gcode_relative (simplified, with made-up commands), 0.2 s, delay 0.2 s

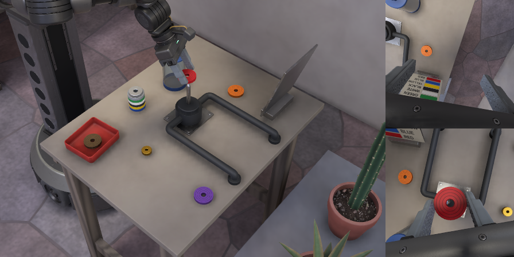R 616 -47 197, 41 16 -90, 37 -93 0, 53. L 591 251 326, 0 0 -100, 0 100 0, 110. Base. Camera 1276 -863 1119, -41 53 -74, 79 62 0

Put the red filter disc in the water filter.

T1 G91 G1 X0.0 Y0.6 Z-1.0 A0.1 B0.0 C0.4 S42.9
